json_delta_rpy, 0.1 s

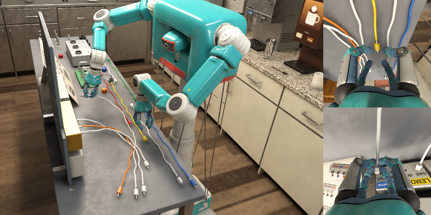R 431 -263 112, 23 -8 -97, 90 41 18, 13, tips 0 -11 122, 11 0 122, 0 16 123, -16 0 123. L 278 53 73, 4 24 -97, -83 -52 -17, 37, tips 0 25 123, 25 0 123, 0 -25 123, -25 0 123. Base. Camera 837 1052 881, -46 -71 -52, -86 51 6

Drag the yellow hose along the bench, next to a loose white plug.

{"right": {"position": {"x": 10.6, "y": 6.1, "z": -2.3}, "rotation": {"roll": 0.0, "pitch": 0.0, "yaw": 3.5}, "grip": 0.00}, "left": {"grip": 0.29}}
